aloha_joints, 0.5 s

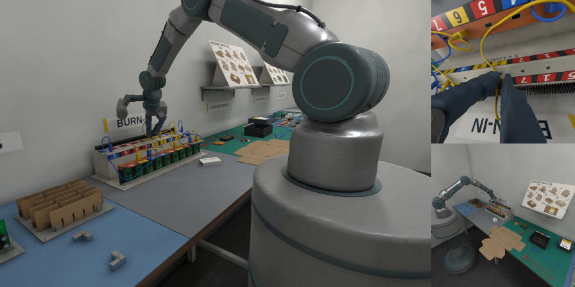R joints 13 53 75 -12 28 27, 772 -202 947, 36 -19 -91, 50 86 2, 8. Torso joints 244. Base. Camera -19 468 1177, 54 -80 -27, -83 -56 0
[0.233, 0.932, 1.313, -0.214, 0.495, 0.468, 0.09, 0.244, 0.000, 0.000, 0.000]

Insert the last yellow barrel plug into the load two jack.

[0.233, 0.951, 1.307, -0.219, 0.484, 0.475, 0.00, 0.244, 0.000, 0.000, 0.000]
